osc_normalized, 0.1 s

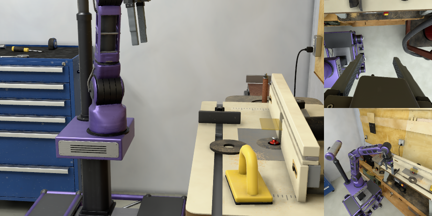R 204 -404 1267, 12 -7 -99, -14 -99 5, 67. Camera 423 -1796 1470, -11 96 -27, 99 11 0

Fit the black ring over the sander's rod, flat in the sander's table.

[0.104, -0.072, -0.073, -0.040, -0.091, -0.082, -0.56]
